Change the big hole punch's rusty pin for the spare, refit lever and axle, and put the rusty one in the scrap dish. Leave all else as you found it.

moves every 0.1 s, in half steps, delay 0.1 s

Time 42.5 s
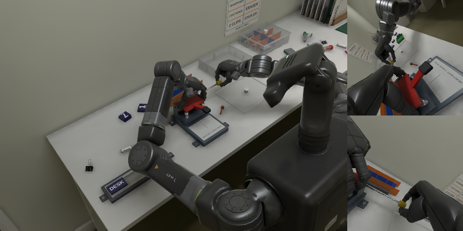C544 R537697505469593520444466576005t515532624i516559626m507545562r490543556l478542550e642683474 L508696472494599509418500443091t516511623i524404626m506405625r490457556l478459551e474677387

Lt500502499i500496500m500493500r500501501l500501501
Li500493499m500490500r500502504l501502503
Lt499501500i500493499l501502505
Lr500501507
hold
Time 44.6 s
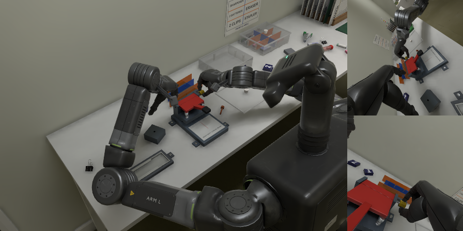C544 R518697489470593520444466576005t515532624i516559626m507545562r490543556l478542550e619688476 L481671443477595519436500423096t515513623i524396625m506394626r490460566l479461560e454670358

L476488473503492504500
hold
hold
hold
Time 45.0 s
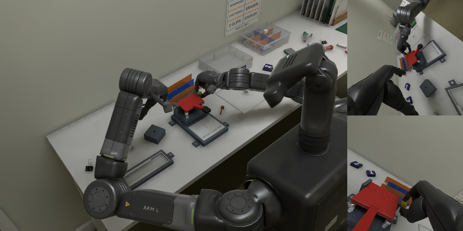C544 R515697487470593520444466576005t513532624i516559626m507545562r490543556l478542550e616689476 L474668436473594520441500419096t515513623i524396625m506394626r490460566l479461560e452669351

Rt502504499i501495499
Rt501500500i500500501
Rt500499500i500501500
Rt500499500i500501499
R500498498t500498500i500502499
